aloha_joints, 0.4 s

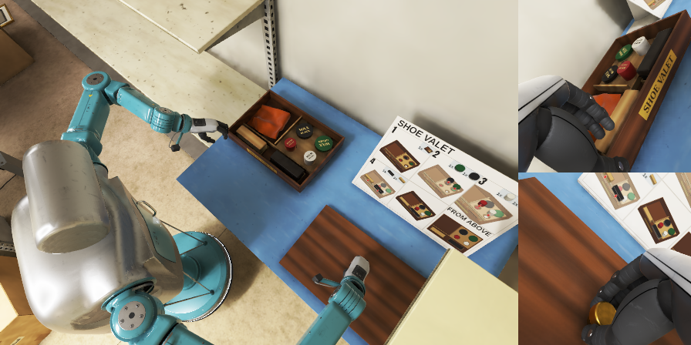R joints 91 66 -93 77 91 -37 -4, 614 -437 31, 0 0 -100, 97 24 0, 16, tips 15 27 124, 21 59 126, 4 58 125. L joints 90 67 -85 136 39 -62 64, 499 200 123, 19 -5 -98, -94 29 -20, 34, tips 15 -22 124, 21 -71 125, 5 -71 125. Torso joints 199. Base. Camera 416 -387 987, 14 40 -91, 83 -54 -11
[1.569, 1.162, -1.486, 2.377, 0.677, -1.080, 1.110, 0.35, 0.015, -0.022, 0.124, 0.021, -0.071, 0.125, 0.005, -0.071, 0.125, 1.582, 1.149, -1.630, 1.347, 1.584, -0.650, -0.067, 0.17, 0.015, 0.027, 0.124, 0.021, 0.059, 0.126, 0.004, 0.058, 0.125, 0.199, 0.000, 0.000, 0.000]

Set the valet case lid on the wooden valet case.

[1.570, 1.164, -1.486, 2.379, 0.678, -1.080, 1.109, 0.36, 0.015, -0.022, 0.124, 0.021, -0.071, 0.125, 0.005, -0.071, 0.125, 1.678, 1.196, -1.623, 1.463, 1.523, -0.749, 0.034, 0.01, 0.016, 0.038, 0.121, 0.021, 0.051, 0.123, 0.004, 0.055, 0.124, 0.198, 0.000, 0.000, 0.000]
